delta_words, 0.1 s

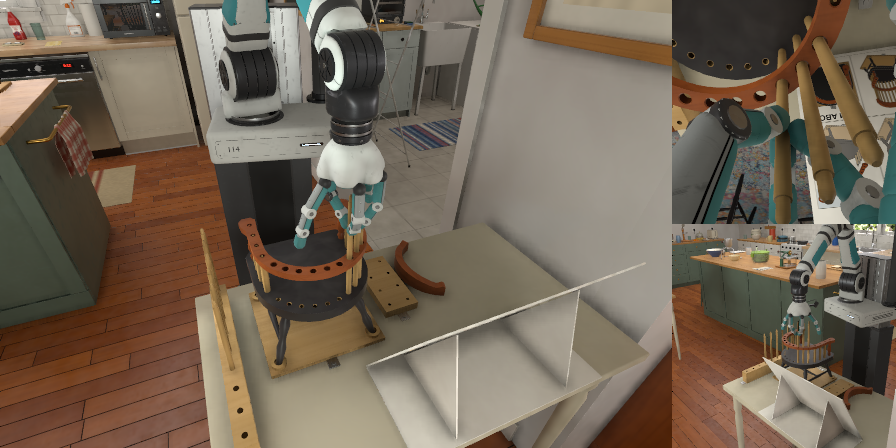R 24 352 501, 1 100 -2, 75 -2 -66, 3, tips 0 -8 146, 89 -29 145, 6 7 146, -8 9 146, -89 -29 145. Base. Camera 662, 0 58 82, 100 0 0

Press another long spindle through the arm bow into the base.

R right 1 up 2 near 1 tipaway 0 close 2t500514491i500500500m492490492r509489492l500500500 B500500500
